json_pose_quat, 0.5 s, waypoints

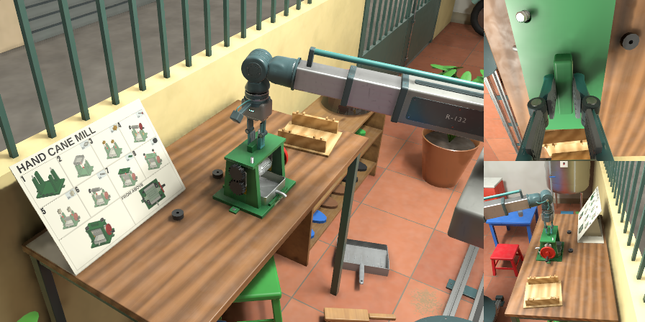R 690 190 173, 0 0 -100, 100 0 0, 18. Camera 77 1194 883, 46 -70 -55, -84 -55 0
{"arm": {"position": [0.690, 0.190, 0.173], "rotation": [0.001, -0.708, -0.706, 0.000], "gripper": 0.018}}

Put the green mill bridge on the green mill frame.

{"arm": {"position": [0.690, 0.190, 0.171], "gripper": 0.030}}
